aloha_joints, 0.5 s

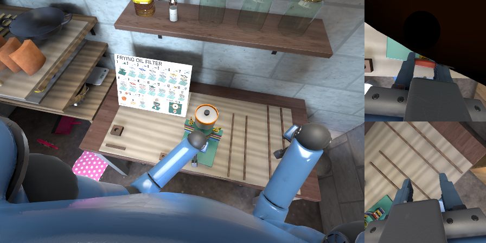R joints 16 -2 133 -10 -105 17, 438 -362 1111, 37 -29 -88, -62 -79 0, 50. L joints -36 0 96 -7 -82 27, 423 -1 905, 25 -4 -97, -15 -99 0, 37. Torso joints 825. Base. Camera 93 13 1734, 49 10 -87, 19 -98 0
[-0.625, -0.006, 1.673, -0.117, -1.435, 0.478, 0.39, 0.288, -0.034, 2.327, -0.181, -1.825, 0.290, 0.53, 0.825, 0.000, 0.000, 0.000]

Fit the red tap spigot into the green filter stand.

[-0.629, -0.004, 1.670, -0.124, -1.440, 0.482, 0.53, 0.288, -0.033, 2.327, -0.181, -1.827, 0.290, 0.53, 0.825, 0.000, 0.000, 0.000]
